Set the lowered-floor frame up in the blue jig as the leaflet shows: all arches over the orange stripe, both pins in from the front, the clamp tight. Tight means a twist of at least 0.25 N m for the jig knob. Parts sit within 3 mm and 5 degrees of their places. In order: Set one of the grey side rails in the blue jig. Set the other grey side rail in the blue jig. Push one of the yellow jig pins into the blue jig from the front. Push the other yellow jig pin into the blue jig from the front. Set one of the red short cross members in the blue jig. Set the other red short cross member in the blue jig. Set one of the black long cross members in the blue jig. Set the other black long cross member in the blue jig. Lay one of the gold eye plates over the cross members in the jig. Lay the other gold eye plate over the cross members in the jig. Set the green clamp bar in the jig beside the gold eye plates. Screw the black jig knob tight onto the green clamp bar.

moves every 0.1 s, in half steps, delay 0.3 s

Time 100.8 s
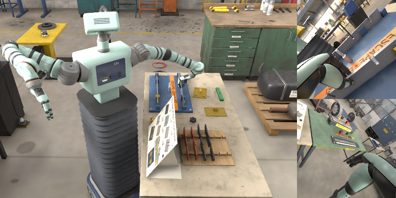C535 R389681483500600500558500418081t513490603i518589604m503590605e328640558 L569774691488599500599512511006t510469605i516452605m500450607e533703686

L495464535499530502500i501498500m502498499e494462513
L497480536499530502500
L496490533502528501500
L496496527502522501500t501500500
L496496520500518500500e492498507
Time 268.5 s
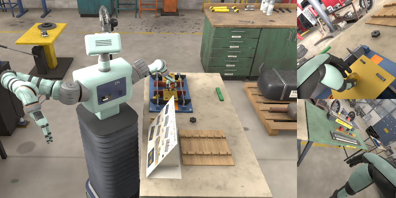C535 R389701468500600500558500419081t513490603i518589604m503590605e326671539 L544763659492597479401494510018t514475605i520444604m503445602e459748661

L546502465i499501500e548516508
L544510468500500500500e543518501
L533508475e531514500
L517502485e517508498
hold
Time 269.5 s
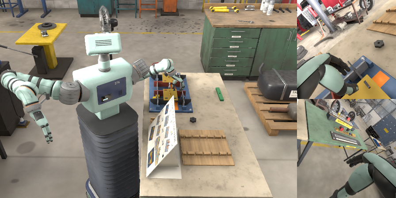C535 R389701468500600500558500419081t513490603i518589604m503590605e326671539 L555758650492597479401494510033t513484605i518438605m503438605e472746668

R500456500e504438511 L500460500e477368564
R500448500e507426513 L500450500e485362557
R501448498e507426513 L501448498e494374546
R503458497e505438509 L501458498e496408527
R505466497e502446507 L503464497e497440513
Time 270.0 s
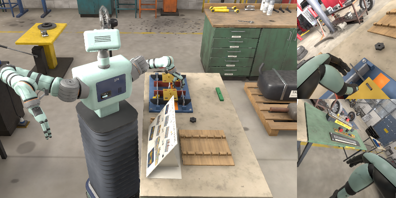C535 R389695468500600500558500419081t513490603i518589604m503590605e326664540 L556753650491598480401493510033t513484605i518438605m503438605e468727679

R504464495e504444508 L504462498e499456507
R503466497e505444507 L501464498e500466503
R503478497e502454504 L501478498e497478497
hold
hold
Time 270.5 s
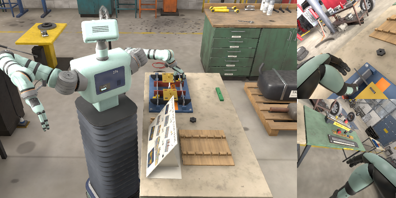C535 R389684468500600500558500419081t513490603i518589604m503590605e328646542 L556741650492597479401494510033t513484605i518438605m503438605e468703686

hold
hold
L501496498
B498501500
B492506500
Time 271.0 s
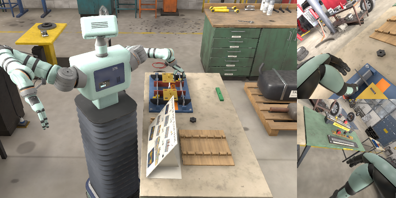C535 R389681468500600500558500419081t513490603i518589604m503590605e328640542 L556738650492597479401494510033t513484605i518438605m503438605e468701686

B482513500
B472520500
B463526499
B456532499
B452535500
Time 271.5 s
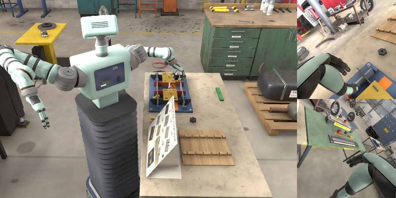C535 R389682470500600501558501419081t513490603i518589604m503590605e328640547 L556738653492598480401494510033t513484605i518438605m503438605e468701691

B450536500
B451535499
B454533499
B460529500
B467524500
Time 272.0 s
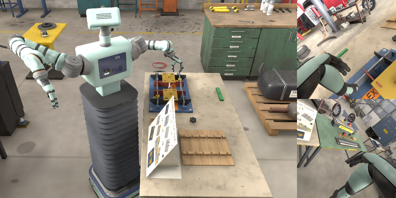C535 R389681507500600500558500419081t513490603i518589604m503590605e328640577 L556738689492597479401494511033t513484605i518438605m503438605e468701721

B476517500
B486509500
hold
hold
hold
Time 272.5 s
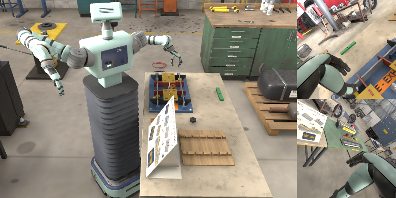C535 R389680530500600499558499418081t513490603i518589604m503590605e328640601 L557739712491597479401494511033t513484605i518438605m503438605e469701746

hold
hold
hold
hold
hold
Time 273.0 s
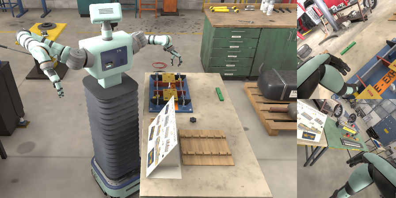C535 R389682528500600501558500418081t513490603i518589604m503590605e328640603 L556738710492598480401494511033t513484605i518438605m503438605e468701747

hold
hold
L520502491t500504500i500495500m500495501e518522497
L543508488503498500500e543548491
L565512483504498498500t500504500m500496500e568570480
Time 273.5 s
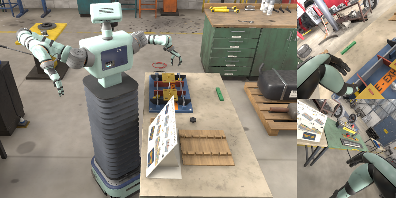C535 R389681529500600500558500418081t513490603i518589604m503590605e328640603 L556738711491597479401494511033t513484605i518438605m503438605e468701747

L580516477507498498500e585582468
L592518472508498496500e596562470
L600520468508496496500e600536475
L602520466508496496500e601524474
L602518466508496496500e598518468
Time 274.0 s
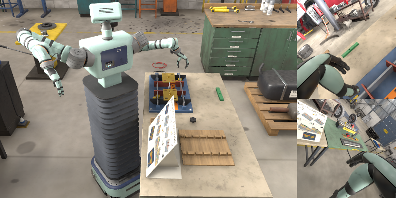C535 R389681529500600500558500418081t513490603i518589604m503590605e328640604 L571742707493598482401494509042t513488605i518433605m503433605e483715743

L602518466508496496500e595514461
L602518466509498495500e590510455
L602520466509498495500e587508449
L603520468508496496500
L602520469507496495500
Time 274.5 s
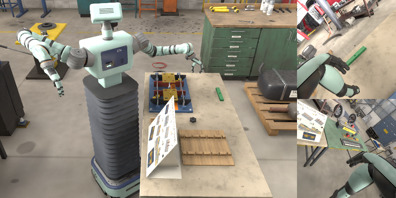C535 R389681529500600500558500418081t513490603i518589604m503590605e328640604 L597747699495599488400495506042t513488605i518433605m503433605e511721734

L600518468508496493500
L602518466509496495500
L598522468509498495500
L584540473507498495500
L566558479505498497500
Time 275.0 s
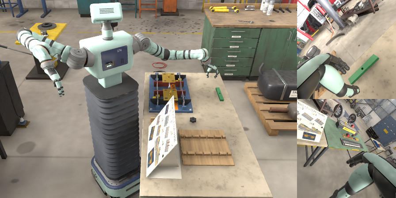C535 R389681529500600500558500418081t513490603i518589604m503590605e328640604 L628754690497600496400497503042t513488605i518433605m503433605e535721719

L536568488504498495500
L511570496
L500560500
L496546502
L497524500
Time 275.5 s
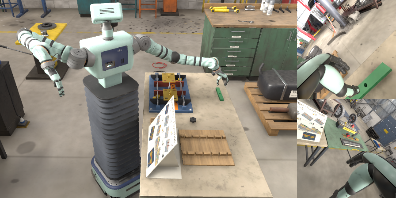C535 R389681529500600500558500418081t513490603i518589604m503590605e328640604 L645767684499600500400499501042t513488605i518433605m503433605e550717699

hold
hold
hold
hold
L499496502
L497496503
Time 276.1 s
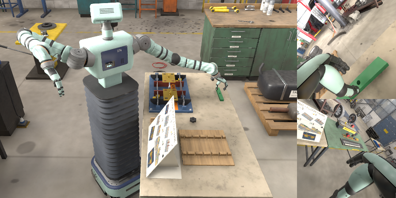C535 R389681529500600500558500418081t513490603i518589604m503590605e328640604 L645778684500600500400500501042t513488605i518433605m503433605e551719694

hold
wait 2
L498510499
L497526500500502500500
L499536502
L500538500
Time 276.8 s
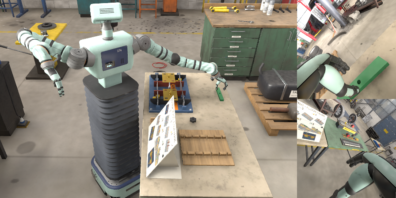C535 R389681529500600500558500418081t513490603i518589604m503590605e328640604 L645777685500600500400500501042t513488605i518433605m503433605e551719695

L500532500
L500522500
L500510500
hold
hold
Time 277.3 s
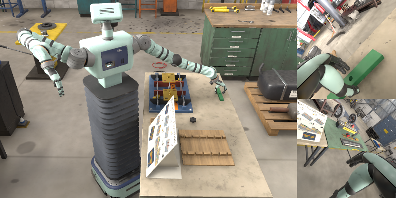C535 R389681529500600500558500418081t513490603i518589604m503590605e328640604 L645786685500600500400500502042t513488605i518433605m503433605e553717688

Lt500496500i500503500m500503500
Lt500493500i500505500m500505500
Li500505500
Lt500495500i500505500m500505500
Lt500495500i500506500m500505500
Li500506500m500505500
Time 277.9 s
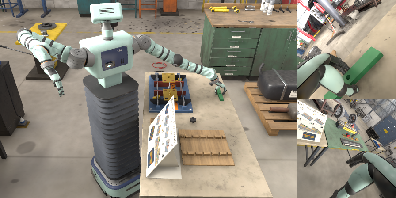C535 R389681529500600500558500418081t513490603i518589604m503590605e328640604 L645789685500600500400500502037t513485605i518436605m503436605e555716686

Lt500495500i500506500m500505500
Lt500493499i500505499m500502500
Lt502478493i499514496m501506498
Lt504466484i499522491m501511495
Lt505462481i499525489m501513494
